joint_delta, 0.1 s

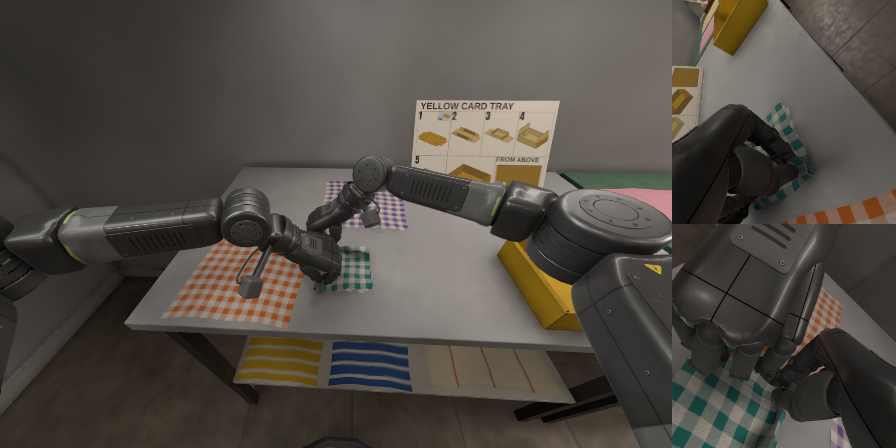R joints 103 16 -95 74 119 -58 -43, 534 53 865, 0 -1 -100, -6 100 -1, 0, tips 14 42 124, 22 51 126, 4 52 125, -13 47 122, -28 49 109. L joints 104 44 -96 116 92 -48 -19, 451 53 864, 20 1 -98, -5 100 0, 0, tips 16 -40 125, 21 -54 126, 8 -51 127, -13 -47 122, -28 -49 109. Torso joints 185. Base. Head 3 32. Camera 164 6 1275, 75 4 -66, 5 -100 -1

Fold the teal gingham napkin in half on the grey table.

R500491502492499500503500t506535480i497476488m501489495r500500500l500500500 L499510503503507497490500t505461478i498523489m496514492r500500500l501500500 B500500500
